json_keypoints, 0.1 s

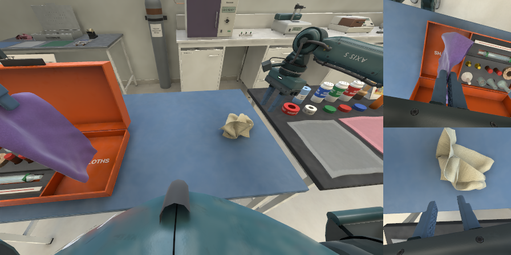R 490 -331 157, -4 16 -99, 99 16 -1, 35. L 350 335 308, 0 1 -100, -1 100 1, 5. Base. Head -5 46. Camera 110 -7 456, 69 -6 -72, -9 -100 0
{"right": {"points": [494.2, -349.9, 275.6, 462.6, -334.9, 157.5, 517.3, -326.1, 156.9]}, "left": {"points": [350.2, 334.2, 427.6, 349.7, 347.7, 307.7, 349.8, 322.7, 307.5]}, "base": [0.0, 0.0, 0.000], "head": [-0.087, 0.801]}

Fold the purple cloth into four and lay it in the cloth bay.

{"left": {"points": [350.6, 354.3, 427.6, 349.5, 365.6, 307.7, 349.7, 345.6, 307.5]}, "base": [-0.1, 0.1, 0.000]}
